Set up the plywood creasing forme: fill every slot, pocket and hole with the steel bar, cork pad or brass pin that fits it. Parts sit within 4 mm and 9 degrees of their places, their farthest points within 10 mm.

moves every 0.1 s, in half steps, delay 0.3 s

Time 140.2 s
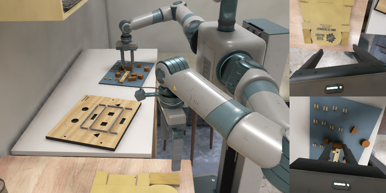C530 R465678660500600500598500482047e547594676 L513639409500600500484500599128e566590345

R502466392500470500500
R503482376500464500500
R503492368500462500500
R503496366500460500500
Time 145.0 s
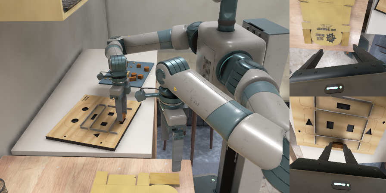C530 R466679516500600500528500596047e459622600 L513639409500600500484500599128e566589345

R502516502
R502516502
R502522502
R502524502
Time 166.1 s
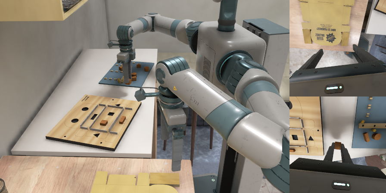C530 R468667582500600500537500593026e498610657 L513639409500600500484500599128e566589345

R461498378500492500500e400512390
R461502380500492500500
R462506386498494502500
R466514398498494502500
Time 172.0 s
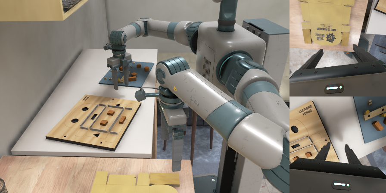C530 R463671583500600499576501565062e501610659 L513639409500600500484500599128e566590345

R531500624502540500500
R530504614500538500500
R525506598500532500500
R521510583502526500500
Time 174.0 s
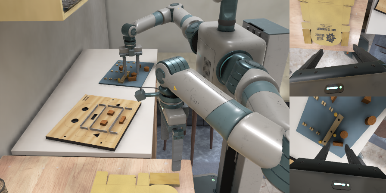C530 R473676626500600500598500522062e541597675 L513639409500600500484500599128e566590345

R504526500
R502526500
R502522500
R502516500
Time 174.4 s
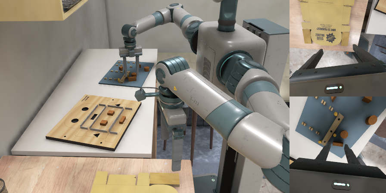C530 R473678626500600500598500522058e541597675 L513639409500600500484500599128e566590345

hold
hold
hold
R502498498500500500460
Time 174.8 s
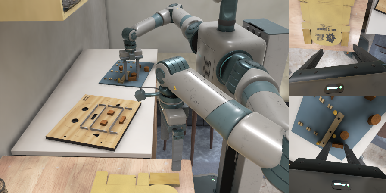C530 R473682626500600500598500522058e540598675 L513639409500600500484500599128e566590345

R502498498500500500460
R502498498500500500490
R502498500500500500490
R502498500500500500490
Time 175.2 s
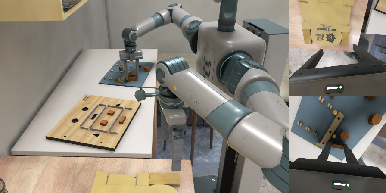C530 R473682626500600500598500522047e540598675 L513639409500600500484500599128e566590345

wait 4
R502484500
R502468500
R502446500
R498434494
R488436465500490500500
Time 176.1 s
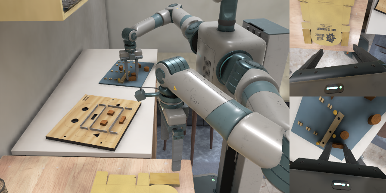C530 R473680626500600500598500522047e540598675 L513639409500600500484500599128e566590345

R472448430500480500500
R459466402500470500500
R450482387500464500500e374542463
R451492381500462500500e367538450
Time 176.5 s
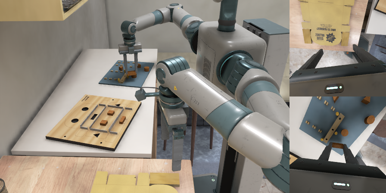C530 R471669620500600500596500527047e536599674 L513639409500600500484500599128e566590345

R451496379500462500500
R453496379500462502500
R451498377498462502500
R451498377498462502500
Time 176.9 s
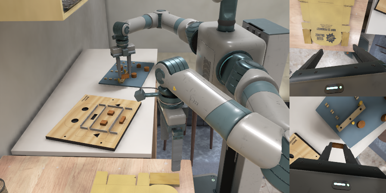C530 R462667600501600500588499548047e513606666 L513639409500600500484500599128e566590345

R451500379500462500500
R451498379500462500500
R451498379500464502500
R451498379498464502500
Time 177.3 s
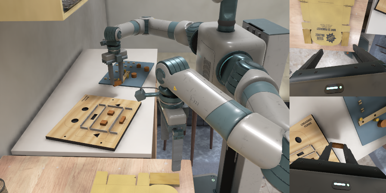C530 R452667578500600500574500567047e492611652 L513639409500600500484500599128e566590345

R451498379498462502500
R451498379498462502500
R451500381500462502500e428500388
R454506389500466502500
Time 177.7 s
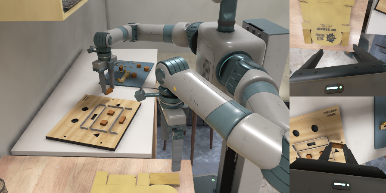C530 R443667556501600500557500582047e474614634 L513639409500600500484500599128e566590345

R458512399500468502500
R467522418498474502500
R474530436498480502500
R484536461498488502500
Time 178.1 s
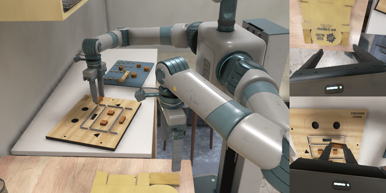C530 R435668536501600500537499593047e463615614 L513639409500600500484500599128e566590345

R493536482
R498530496
R502522502500500500500
hold
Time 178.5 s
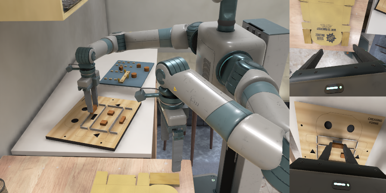C530 R431674526500600500528500596047e460618606 L513639409500600500484500599128e566590345

R502504502
hold
hold
hold
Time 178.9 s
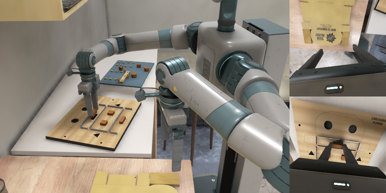C530 R431677526500600500528500596047e460620606 L513639409500600500484500599128e566590345

hold
hold
R502498504
hold
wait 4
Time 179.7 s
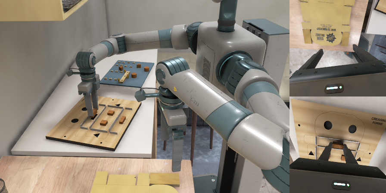C530 R431677527500600500528500596047e460620606 L513639409500600500484500599128e566590345

hold
R500502504
R500504504500498500500
R502508504
R502510502
R502514502
R502514500
R502518500
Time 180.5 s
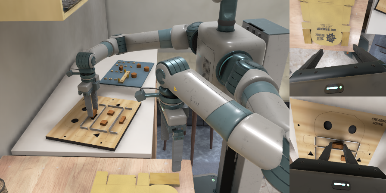C530 R430679527500600500527500596047e460620606 L513639409500600500484500599128e566590345

R502520502
R502524502
R502526504
R502520502
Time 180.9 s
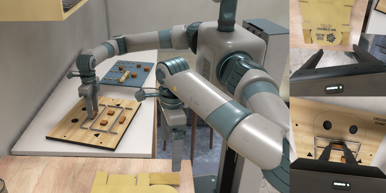C530 R431682527500600500527500596047e461622606 L513639409500600500484500599128e566590345

hold
hold
R502510504
R502500504500500500510
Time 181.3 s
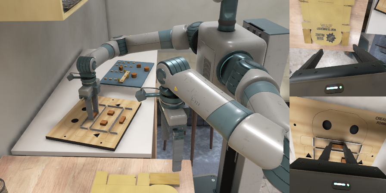C530 R431683527500600500527500596047e461623606 L513639409500600500484500599128e566590345

R502498504500500500505
R502492502
R502478502
R504466504
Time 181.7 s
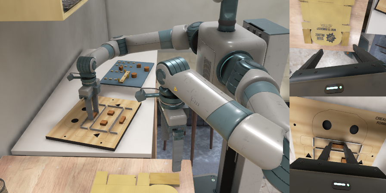C530 R431684527500600500527500596057e461623606 L513640409500600500484500599128e566590345

R503450512500504500500
R504442528500510500486
R511448561500520500500
R515460593500530500500
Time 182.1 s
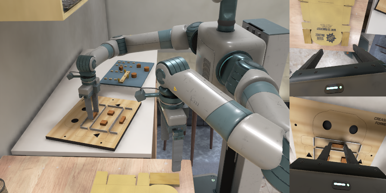C530 R431680527500600500527500596052e460620606 L513639409500600500484500599128e566590345

R521476617500538500500e546482601
R521488629500542500500
R523496633500544500500
R523498631500544498500
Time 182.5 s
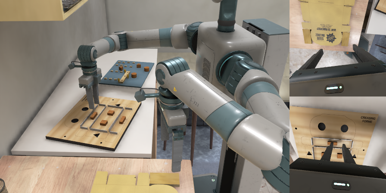C530 R432671538500600500540500592038e465616619 L513639409500600501484499599128e566590345

R523498631500546498500
R523498631500546500500
R523500633500544500500
R523498633500544500500
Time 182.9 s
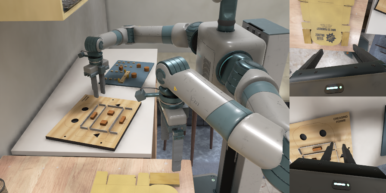C530 R436670562500600500563500577038e478615638 L513639409500600500484500599128e566590345

R523500631500544498500
R523500631502544498500
R521498631502544500500
R521498631502544500500
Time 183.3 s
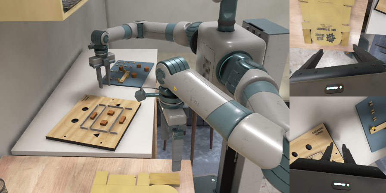C530 R440670586500600499582501557038e494612654 L513639409500600500484500599128e566590345

R521498631500544500500
R523498633500544500500
R523498631500544500500
R523498631502544500500
